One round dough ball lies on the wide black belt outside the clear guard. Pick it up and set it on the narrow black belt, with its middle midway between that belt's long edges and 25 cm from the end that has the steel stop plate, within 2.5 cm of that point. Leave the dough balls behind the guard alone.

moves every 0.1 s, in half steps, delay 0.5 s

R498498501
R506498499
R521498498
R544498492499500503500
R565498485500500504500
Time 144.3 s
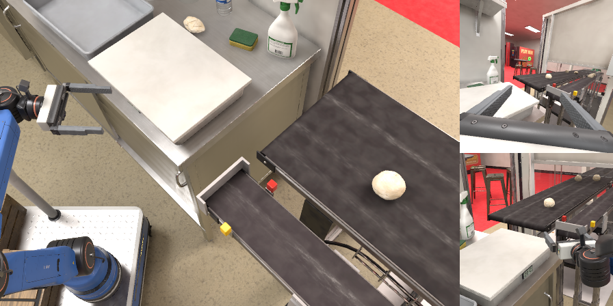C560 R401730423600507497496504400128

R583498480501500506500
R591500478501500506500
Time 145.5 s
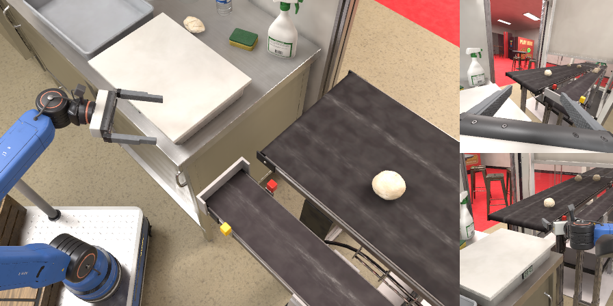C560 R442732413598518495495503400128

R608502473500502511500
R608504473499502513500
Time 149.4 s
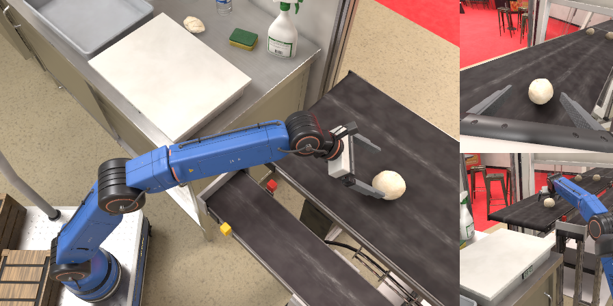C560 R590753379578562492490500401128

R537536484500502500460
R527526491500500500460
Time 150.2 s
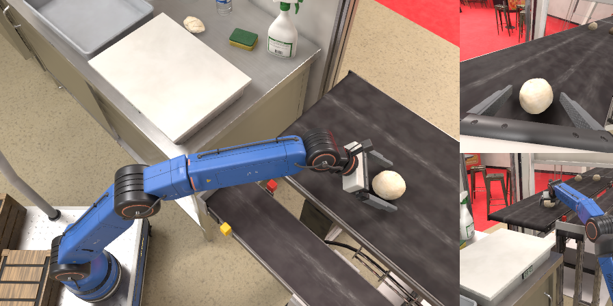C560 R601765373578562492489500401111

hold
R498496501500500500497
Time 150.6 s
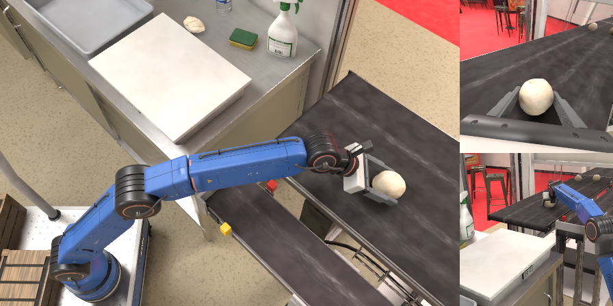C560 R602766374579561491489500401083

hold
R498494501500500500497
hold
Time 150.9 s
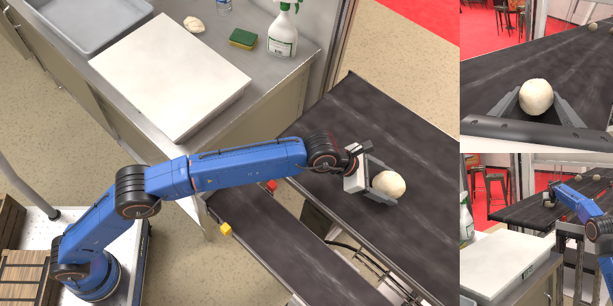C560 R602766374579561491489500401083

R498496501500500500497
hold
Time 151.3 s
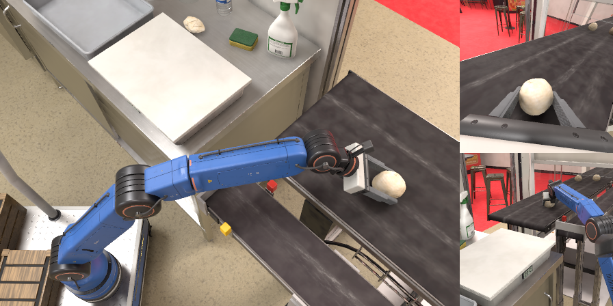C560 R602766374578561491489500401078

R488468498
R481448495
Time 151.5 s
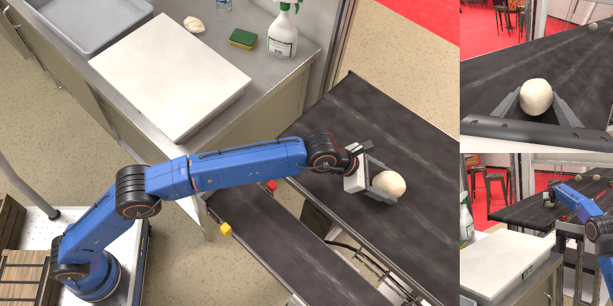C560 R602765374578562491489500401075

R475440493
R473446492
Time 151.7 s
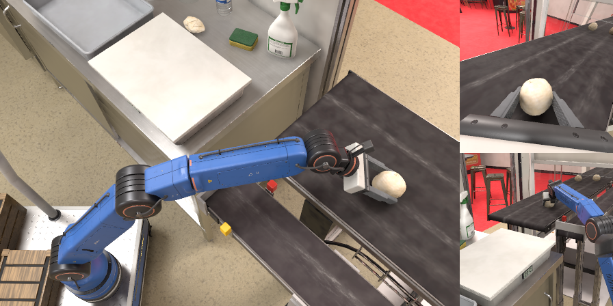C560 R602766374578562491489500401074

R475458491500500500497
R480466493
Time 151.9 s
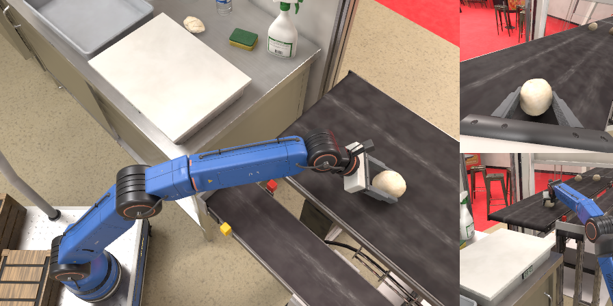C560 R602764373578562491489500401073

R488480497
hold
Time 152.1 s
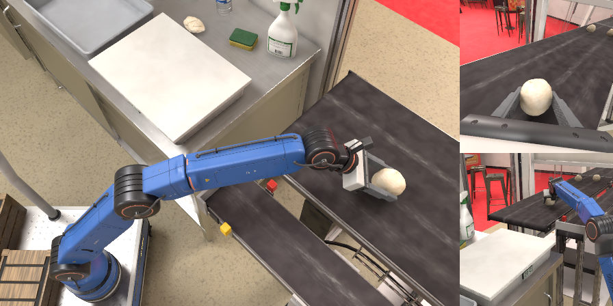C560 R600759373578562491489500401073

hold
hold
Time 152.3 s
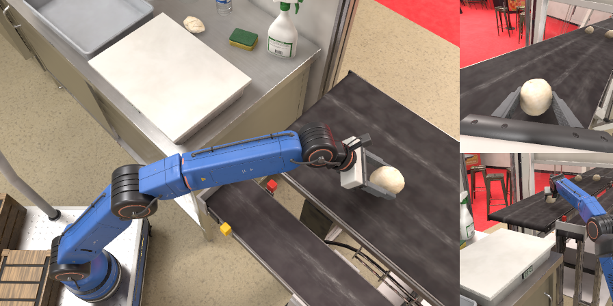C560 R597755372578562491489500401073

hold
hold
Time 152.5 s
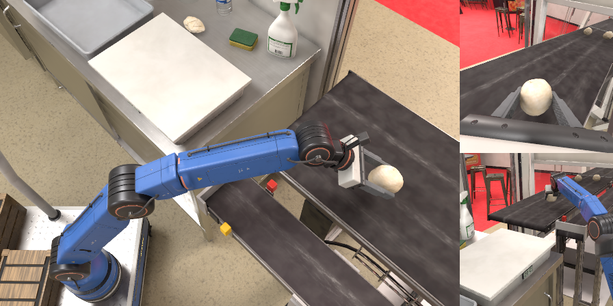C560 R595752371578562492489500401072

R487490495
R475486487500502500500
R452480475502502504500
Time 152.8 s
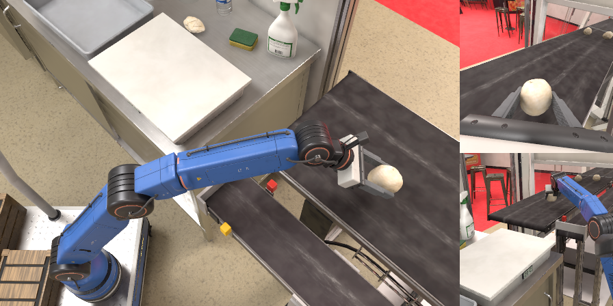C560 R595752371578562492489500401072

R436480467502504506500
R418478455502506510497
R405482451501508513500
R399488448502508514500
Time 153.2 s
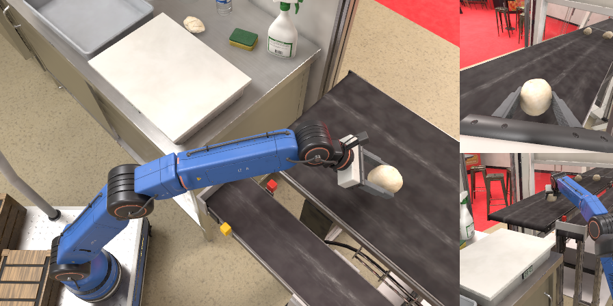C560 R595752371578562491489500401072

R399490448503510516500
R401494447503510516500
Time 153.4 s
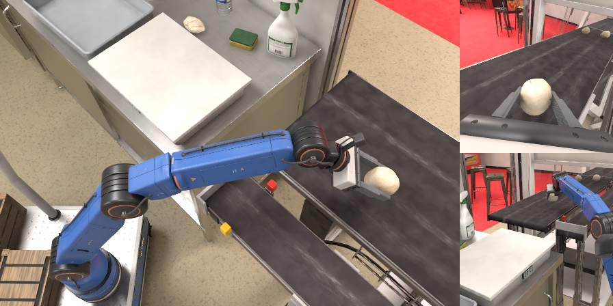C560 R591751369577563491488500401072

R399498448503510516500
R396502446503510516500
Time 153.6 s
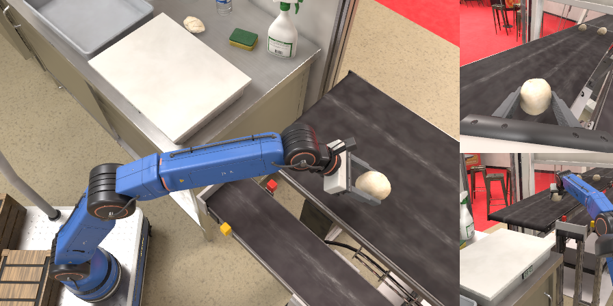C560 R583749364576565490486501401072

R399508448503508516500
R402516449504508514500
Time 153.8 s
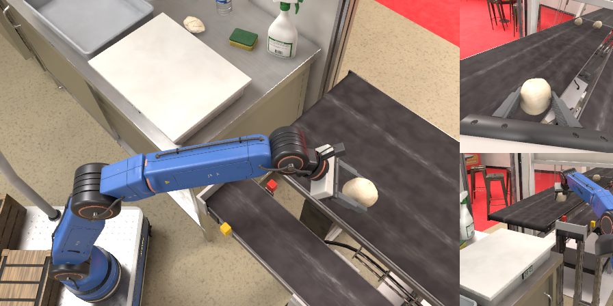C560 R573748359572568488483501401071

R404524450503508512500
R419538459501504508500
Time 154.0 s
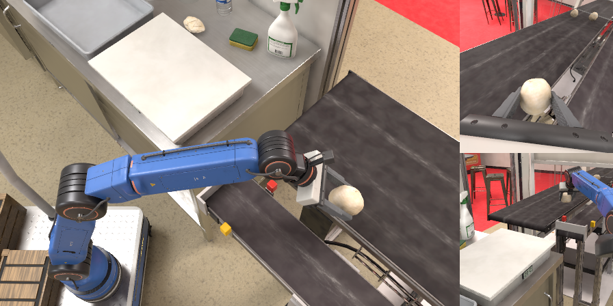C560 R563748353568572487480501402071

R438548468501502506500
R462550482
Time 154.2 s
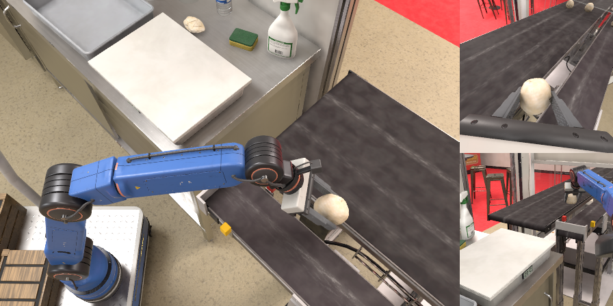C560 R552749347563576485477501403071

R479542492
R491532499
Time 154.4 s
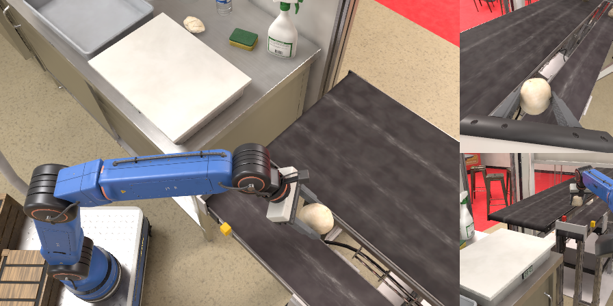C560 R542751341559579485474501403071

R494518502
R497508503
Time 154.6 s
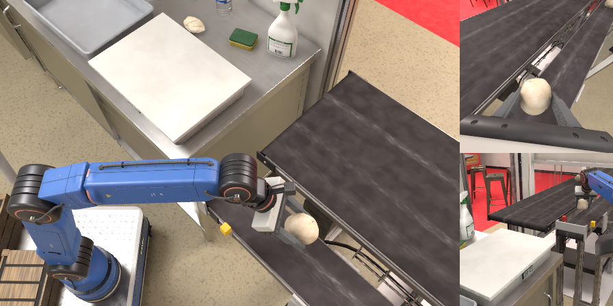C560 R534755337557581484472501404071

hold
hold
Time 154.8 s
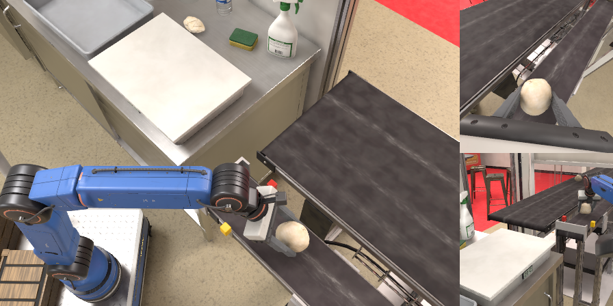C560 R529761334556581484472501404071

R500498500
R500498500500500500525
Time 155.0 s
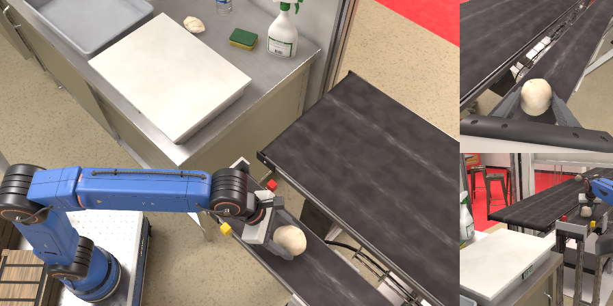C560 R529765334556582484472501404071

hold
hold
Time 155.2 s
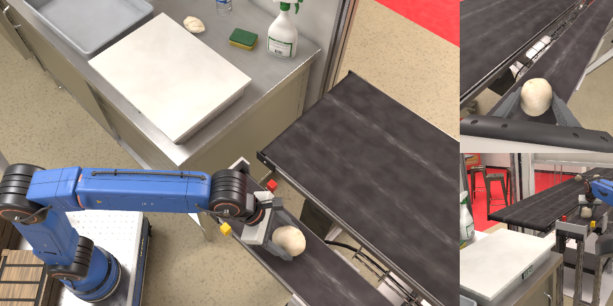C560 R528766334556581484472501404071

hold
hold
hold
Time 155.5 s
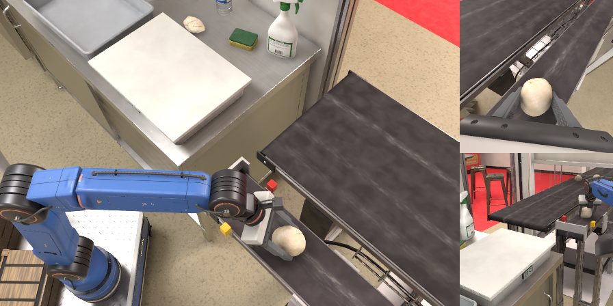C560 R528766334556582484472501404071

R496494502500500500532
R493488503
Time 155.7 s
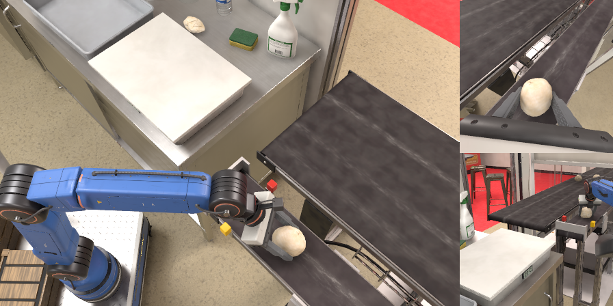C560 R528766334556582484472501404071

R485476506
R475458508
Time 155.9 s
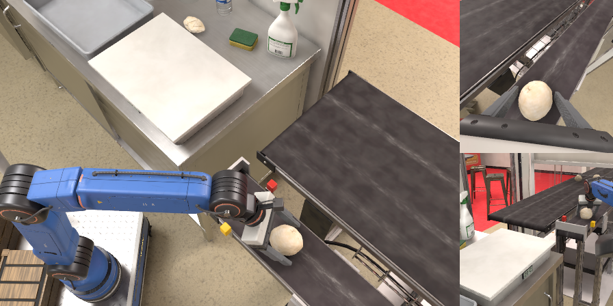C560 R529766334556582484472501404096

R465442511
R456424514
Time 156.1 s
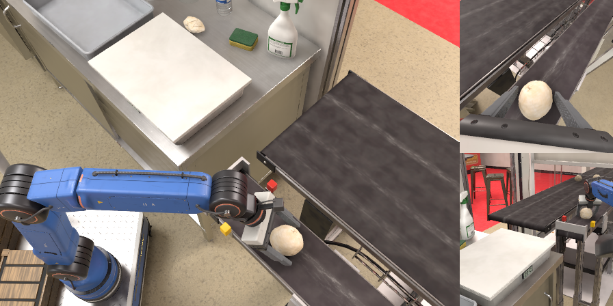C560 R529766334556582484472501404096

R450414515
R452412514
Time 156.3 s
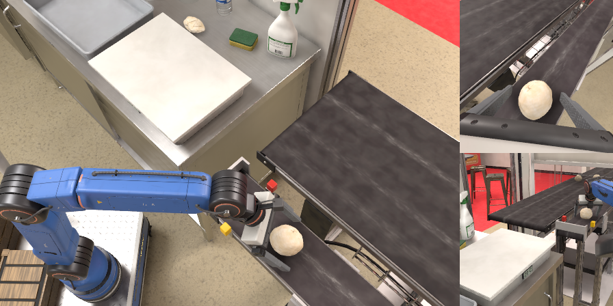C560 R528766334555582484472501404128

R458418514
R464428513
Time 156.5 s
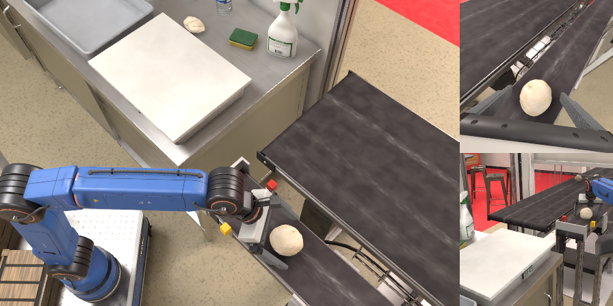C560 R526762335556582484472501404128

R472444510
R481460506
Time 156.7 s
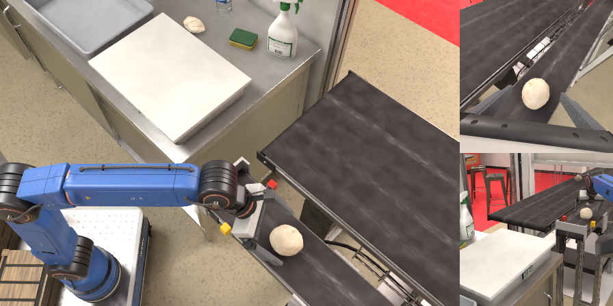C560 R522755336556582484472501404128

R489472505
R493484503
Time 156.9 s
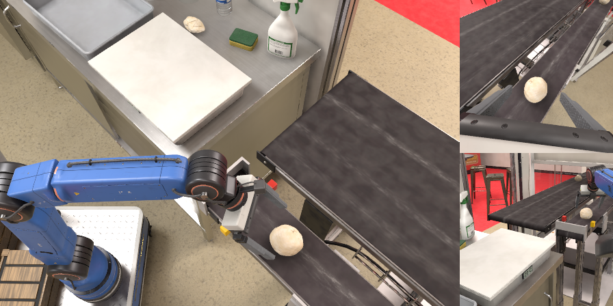C560 R516744337556582484472501404128

hold
hold
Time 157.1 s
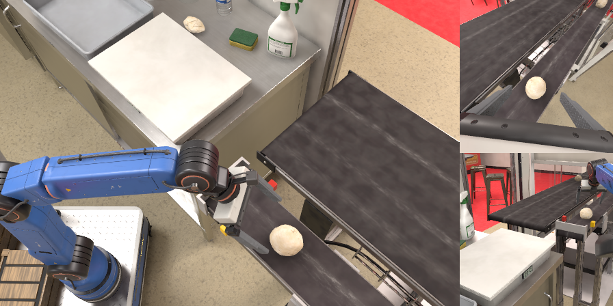C560 R513739338556582484472501404128

hold
hold
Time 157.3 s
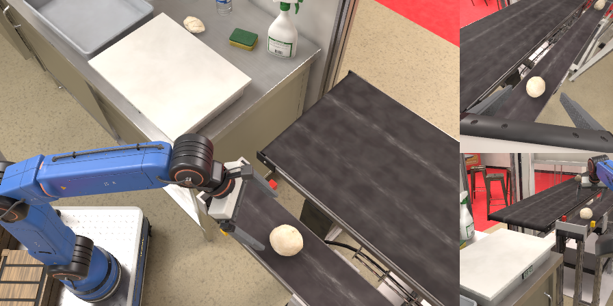C560 R511735339556582484472501404128

hold
hold
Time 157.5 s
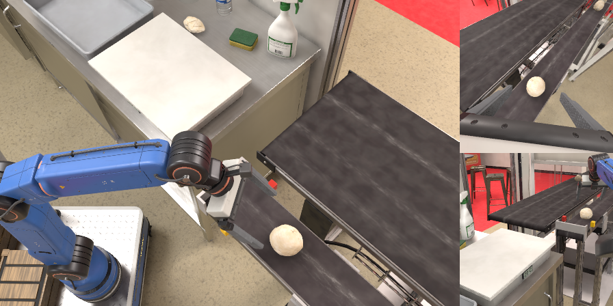C560 R510734339555582484472501404128

hold
hold
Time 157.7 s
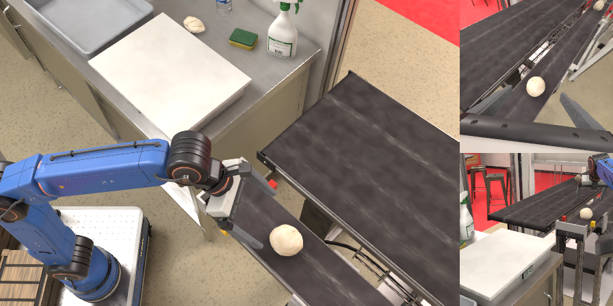C560 R510733339555582484472501404128

hold
hold
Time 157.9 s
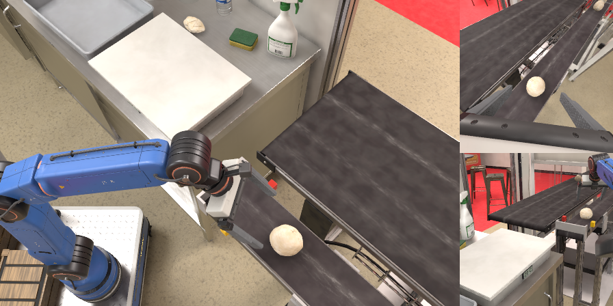C560 R510733339555582484472501404128

hold
hold
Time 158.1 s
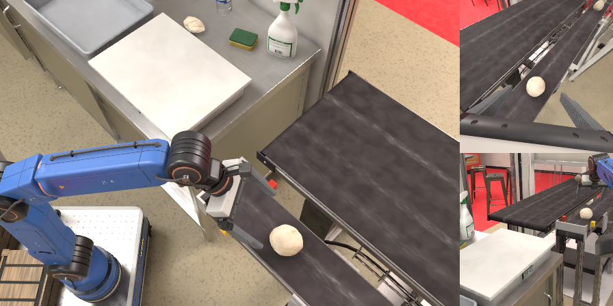C560 R510733339555582484472501404128

hold
hold
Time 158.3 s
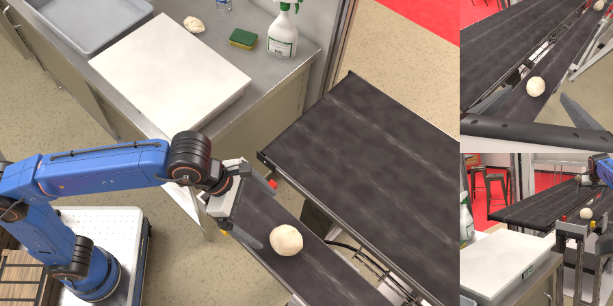C560 R510733339555582484472501404128

done
